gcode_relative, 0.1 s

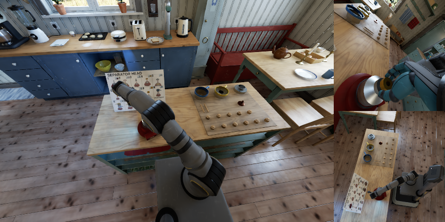R 440 215 166, 0 0 -100, -45 -89 0, 33, tips 13 16 104, 21 62 105, 5 62 105. Base. Head -8 52. Camera 15 149 725, 61 -9 -79, -15 -99 0

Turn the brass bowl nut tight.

G91 G1 X0.1 Y0.0 Z0.6 A0.0 B0.0 C11.1 S33.1
M100 (index) -1.1 0.2 0.0
